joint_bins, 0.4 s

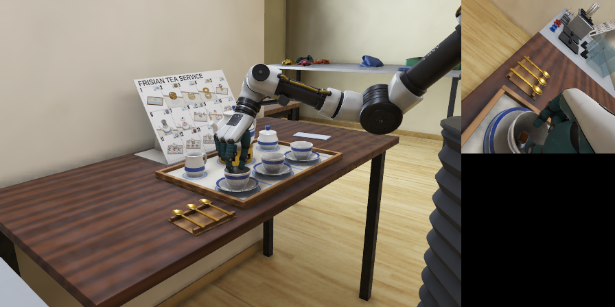R joints 32 28 79 55 -87 -51, 547 -341 70, 0 0 -100, 64 77 0, 13, tips 15 27 124, 15 65 126, 7 45 66, -10 41 61, -22 40 55. Torso joints 330. Base. Camera 518 592 396, 4 -95 -30, -100 -4 -2

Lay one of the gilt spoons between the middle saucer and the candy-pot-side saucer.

130 130 135 130 122 135 28 128 129 128 128 127 128 128 126 132 128 128 131 128 128 130 128 128 128 128
